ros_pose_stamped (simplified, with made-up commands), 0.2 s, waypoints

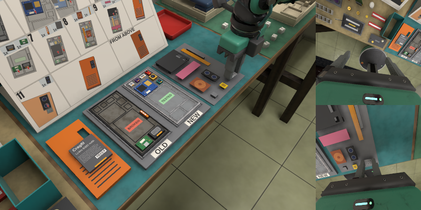R 379 -388 25, -1 0 -100, -31 -95 0, 21. L 499 182 234, 0 0 -100, 0 -100 0, 110. Camera 306 128 467, 31 -56 -77, -87 -49 1
right_pose: {position: {x: 0.3790, y: -0.3878, z: 0.0245}, orientation: {x: -0.987, y: 0.159, z: 0.004, w: 0.000}}
right_gripper: {position: 0.0213}
left_pose: {position: {x: 0.4990, y: 0.1825, z: 0.2341}, orientation: {x: -1.000, y: 0.000, z: 0.001, w: 0.001}}
left_gripper: {position: 0.1100}

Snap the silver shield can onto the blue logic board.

right_pose: {position: {x: 0.4117, y: -0.3579, z: 0.0381}, orientation: {x: -0.988, y: 0.155, z: 0.001, w: 0.004}}
right_gripper: {position: 0.0186}
left_pose: {position: {x: 0.4987, y: 0.1826, z: 0.2343}, orientation: {x: -1.000, y: 0.000, z: 0.000, w: 0.001}}
